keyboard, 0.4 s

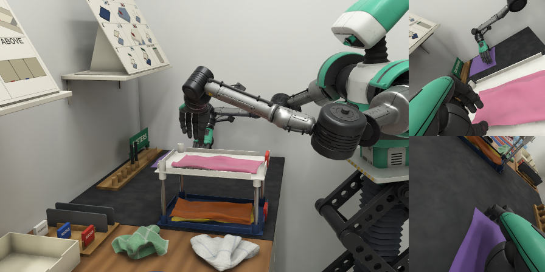R 10 539 1681, 0 100 -1, -24 -1 -97, 96, tips 15 -36 107, 21 129 107, 4 130 108, -13 131 104, -31 125 83. L -12 286 1097, -1 98 21, 9 21 -97, 21, tips 15 -29 124, 21 -64 125, 4 -65 125, -13 -65 122, -28 -67 109. Base. Camera 556, 0 25 97, 100 0 0

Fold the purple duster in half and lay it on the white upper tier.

R> f14 L> x1
